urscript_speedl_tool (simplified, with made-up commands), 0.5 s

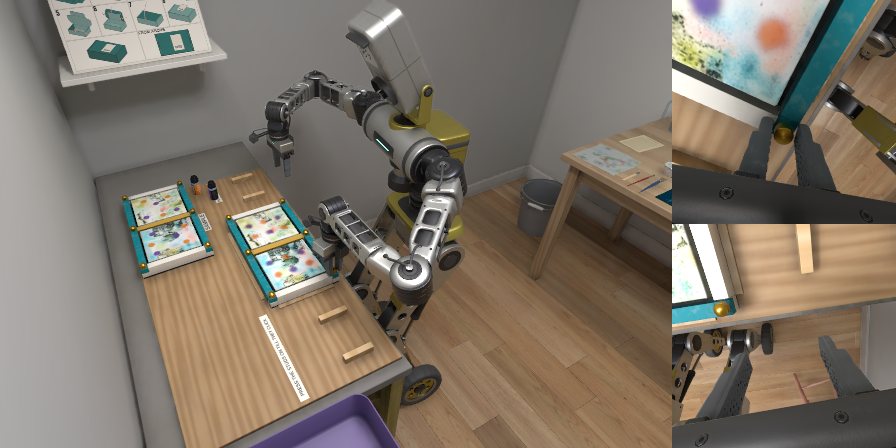R -192 810 1292, 0 100 0, -53 0 85, 66. L -14 882 876, 0 100 0, 74 1 67, 23. Base. Camera 944, -1 63 77, 100 1 0

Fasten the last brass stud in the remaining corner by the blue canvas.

right: speedl(in_tool([0.000, 0.000, 0.000, 0.00, 0.00, 0.00]), a=5)
right: rq_move(102)
left: speedl(in_tool([-0.001, -0.001, -0.030, 0.00, 0.00, 0.00]), a=5)
left: rq_move(202)
set_base([0.000, 0.000, 0.000])
